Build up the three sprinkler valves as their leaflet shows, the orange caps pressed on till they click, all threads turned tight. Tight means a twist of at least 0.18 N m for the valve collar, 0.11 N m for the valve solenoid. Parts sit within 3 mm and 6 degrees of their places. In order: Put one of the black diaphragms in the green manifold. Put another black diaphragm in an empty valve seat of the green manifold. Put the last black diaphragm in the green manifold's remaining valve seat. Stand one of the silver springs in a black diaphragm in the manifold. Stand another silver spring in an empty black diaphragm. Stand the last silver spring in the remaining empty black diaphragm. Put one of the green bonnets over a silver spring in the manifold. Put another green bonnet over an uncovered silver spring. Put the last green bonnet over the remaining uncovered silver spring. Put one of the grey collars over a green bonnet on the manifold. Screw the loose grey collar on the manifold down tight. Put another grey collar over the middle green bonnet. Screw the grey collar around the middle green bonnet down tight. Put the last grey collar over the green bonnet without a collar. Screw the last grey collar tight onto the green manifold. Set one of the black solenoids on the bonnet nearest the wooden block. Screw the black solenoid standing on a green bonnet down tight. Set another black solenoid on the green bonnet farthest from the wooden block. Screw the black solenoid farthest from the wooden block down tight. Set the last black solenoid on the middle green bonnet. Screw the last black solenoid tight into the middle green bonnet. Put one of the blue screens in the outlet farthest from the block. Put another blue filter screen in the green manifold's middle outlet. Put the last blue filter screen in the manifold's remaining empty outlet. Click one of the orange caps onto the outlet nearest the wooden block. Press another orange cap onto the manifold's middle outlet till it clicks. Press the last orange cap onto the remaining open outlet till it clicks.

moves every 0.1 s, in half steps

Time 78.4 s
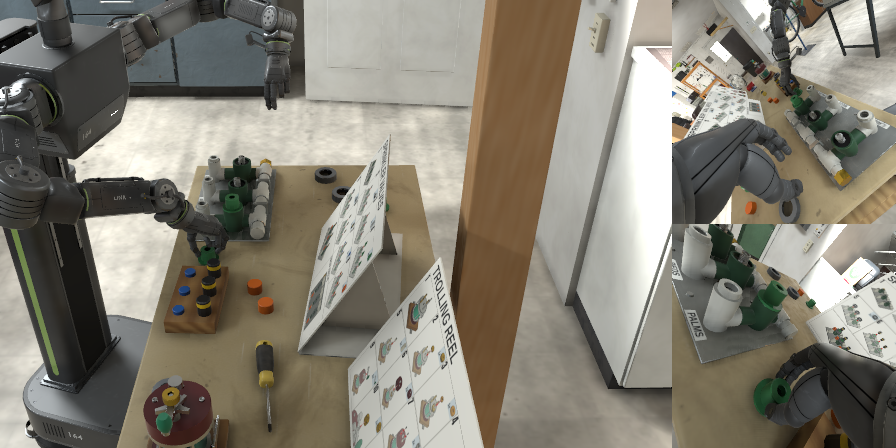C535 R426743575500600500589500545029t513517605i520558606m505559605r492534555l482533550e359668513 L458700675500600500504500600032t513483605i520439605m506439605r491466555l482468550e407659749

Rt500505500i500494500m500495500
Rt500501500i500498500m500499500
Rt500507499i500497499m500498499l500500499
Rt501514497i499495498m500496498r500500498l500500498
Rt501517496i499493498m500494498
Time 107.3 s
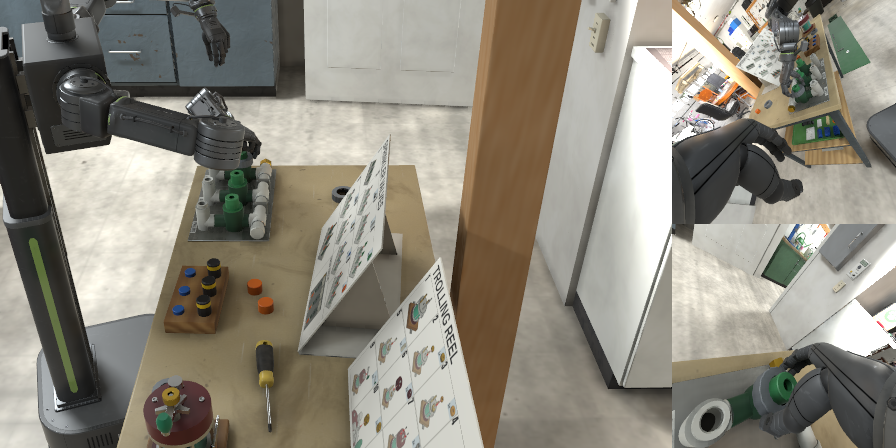C535 R437733661500600500579500561056t513505604i521574605m505574605r491536547l482535542e438676574 L412700745500600500443500582032t513483605i520439605m506439605r491466555l482468550e327659774

R498498499500490500500t499493500i500506500m500506500r500500501l500500501
R497498498500450500500t500493500i499505500r500498503l500499503e491478471
R497500498499408502500t500495500r500498505l501497504
R498500496499378502500t501499500r500499503l500499503
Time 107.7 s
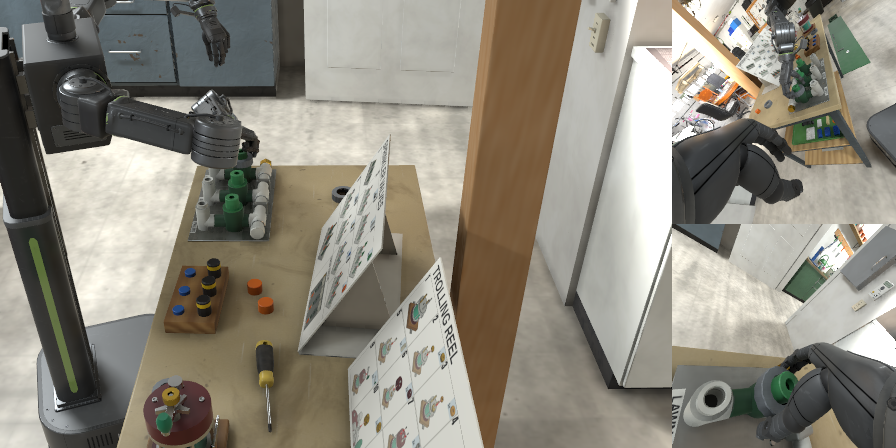C535 R437733661500600498557502582068t512498604i520579605m505579605r491534551l482533546e437673571 L412700745500600500443500582032t513483605i520439605m506439605r491466555l482468550e327659774

R498498496502368501500l501498503
R501494498504370501500r500500502
R506492502507376500500l501499502
R514490518509402502500
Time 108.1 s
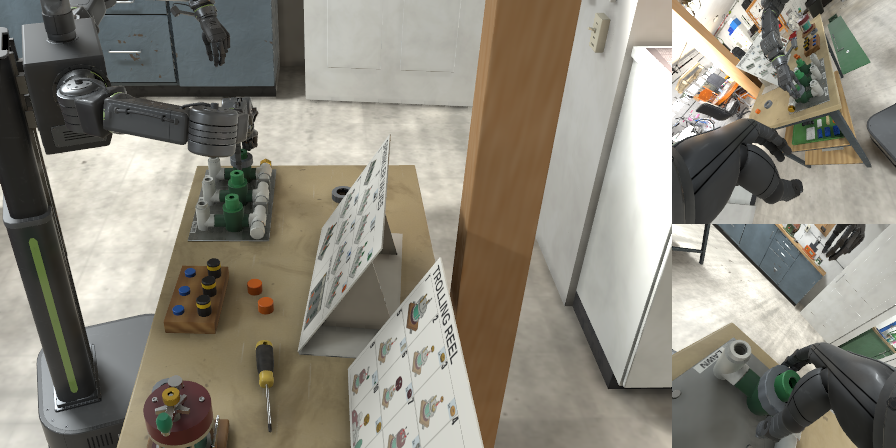C535 R437733661501600497490503599068t513499604i520579605m505579605r491534553l482532548e436666568 L412700745500600500443500582032t513483605i520439605m506439605r491466555l482468550e327659774

R523492539509438502500r500500502e520504547
R506494536l500500501e515500543
R472496514r500500502
R442498505l500501501
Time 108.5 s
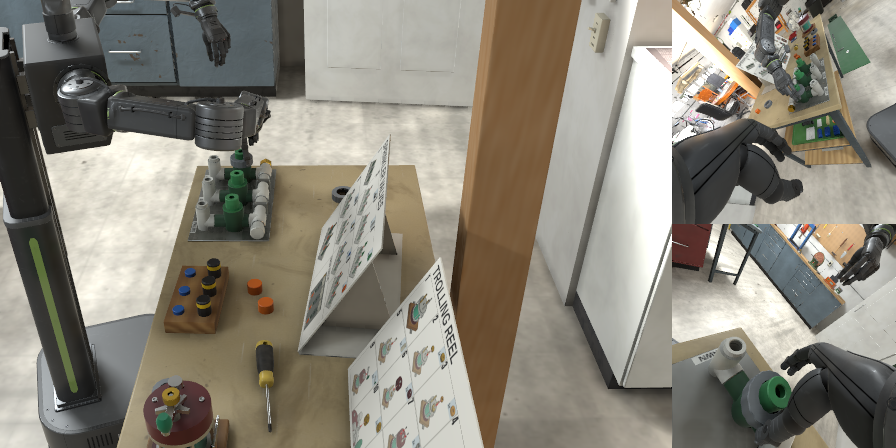C535 R437733665500600500471500596073t511494603i520579605m505579605r491534555l482532550e438666573 L412700745500600500443500582032t513483605i520439605m506439605r491466555l482468550e327659774

R423498513
R428498537500500500500t503508502
R448498564t501511502
R484498575t498512502
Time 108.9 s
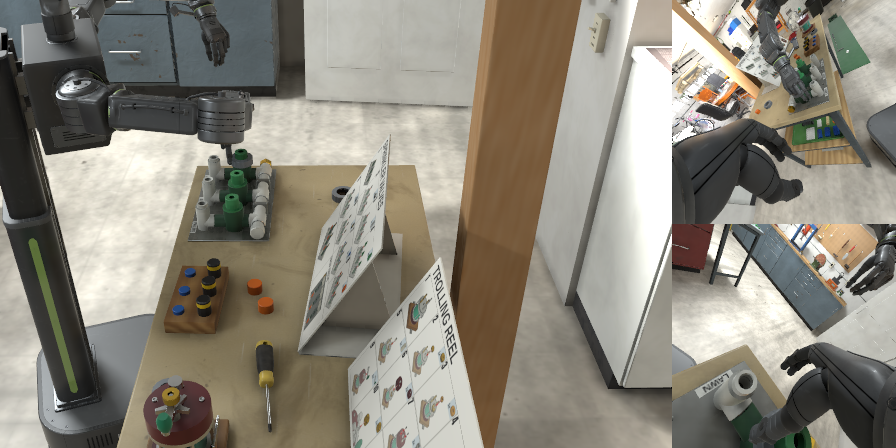C535 R427733670500600500471500596071t518495604i520579605m505579605r491534555l482533550e440664578 L411700745501600500443500582032t513483605i520439605m506439605r491466555l482468550e327659774

R520500574t495511501
R551500552t492508500e509512549
R571500522t491504500e504514525
R569500486t496498500
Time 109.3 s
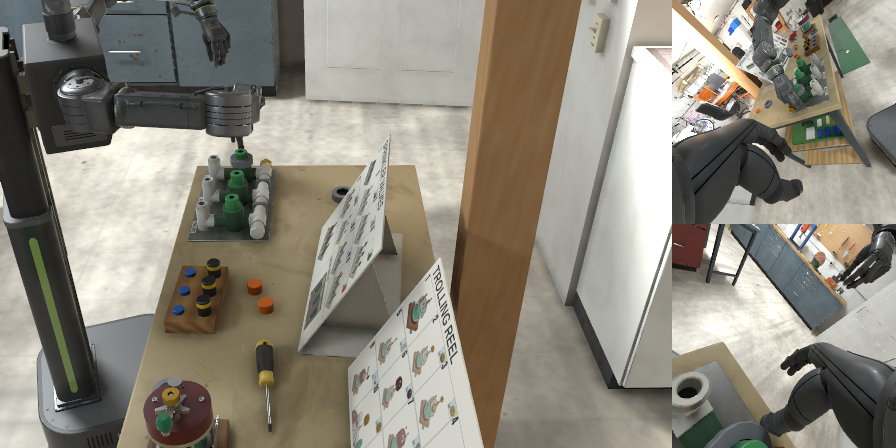C535 R435733679500600500471500596061t511506605i520579605m505579605r491534555l482533550e442666587 L412700746500600500443500582032t513483605i520439605m506439605r491466555l482468550e327659774

R559498454t500495500
R530500432t501493499
R498500422t503490499
R465500430t505489499
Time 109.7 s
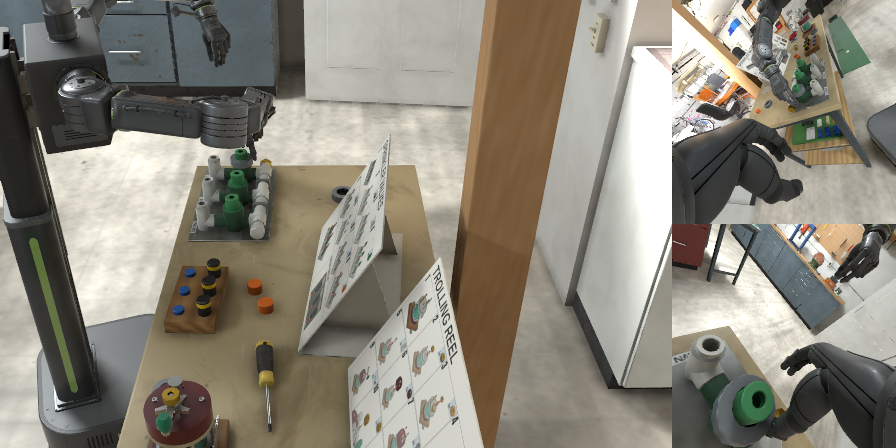C535 R440733670500600500471500596066t503501604i520579605m505579605r491534555l482533550e440667579 L412700746500600500443500582032t513483605i520439605m506439605r491466555l482468550e327659774

R436500448t510491500e486486458
R420498484t513496501
R420498521t513502501
R441498553t509506501
